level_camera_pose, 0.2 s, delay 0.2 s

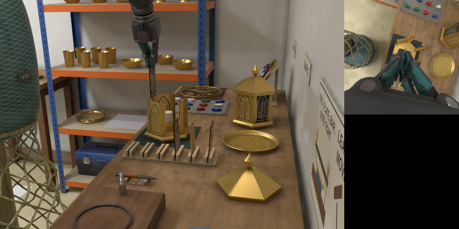R -72 219 1244, 9 93 37, 97 0 -25, 2. Base. Camera 502, -1 31 95, 100 2 0
R482555561509593537597500475002 B500500500

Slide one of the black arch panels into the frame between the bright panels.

R479556573509593537597500475000
